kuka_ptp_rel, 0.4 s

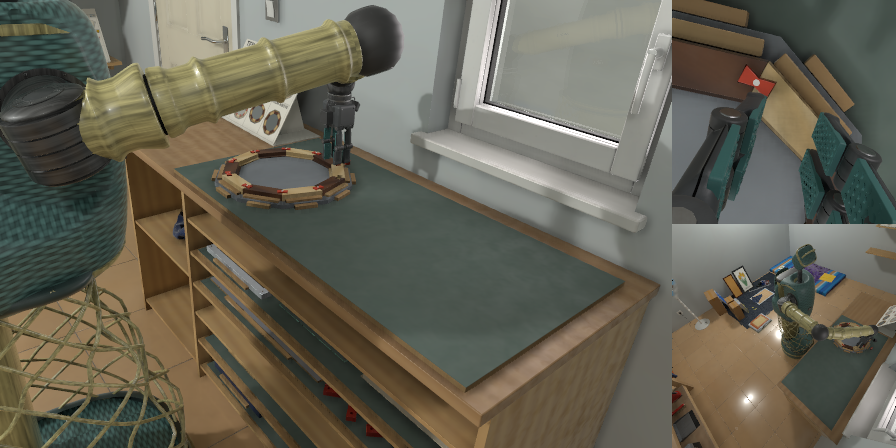R joints 106 14 65 87 -72 -71 64, 781 88 86, -1 0 -100, 3 -100 0, 38. Torso joints 613. Base. Camera -25 -1106 625, 50 73 -46, 84 -54 5

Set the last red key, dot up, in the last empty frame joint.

PTP_REL {A1 -3.31, A2 -8.00, A3 1.39, A4 -15.95, A5 2.63, A6 -3.06, A7 -5.14}
